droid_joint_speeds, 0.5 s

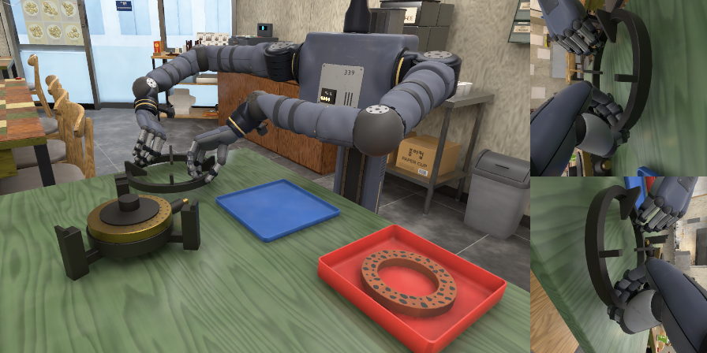R joints 71 87 -83 104 125 -41 -103, 506 -380 838, 57 -2 -82, 4 100 1, 10, tips 16 36 123, 21 58 124, 4 62 125, -12 57 122, -27 59 109. L joints 78 2 -92 102 32 -70 22, 481 -167 839, 55 16 -82, -27 96 1, 10, tips 15 -36 123, 21 -58 124, 4 -63 125, -12 -58 122, -28 -59 109. Torso joints 584. Camera 1037 434 1194, -74 -55 -40, -61 80 2

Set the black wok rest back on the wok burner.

[0.31, -0.13, 0.23, -0.03, -0.20, -0.40, 0.50, 1.00, -0.001, 0.004, -0.001, -0.001, -0.005, -0.001, 0.000, -0.003, -0.001, 0.000, -0.002, 0.000, 0.000, -0.002, 0.000, 0.29, 0.11, 0.29, 0.01, 0.43, -0.08, -0.24, 1.00, 0.000, 0.000, 0.000, 0.000, 0.000, 0.000, 0.000, 0.000, 0.000, 0.000, 0.000, 0.000, 0.000, 0.000, 0.000, -0.003]
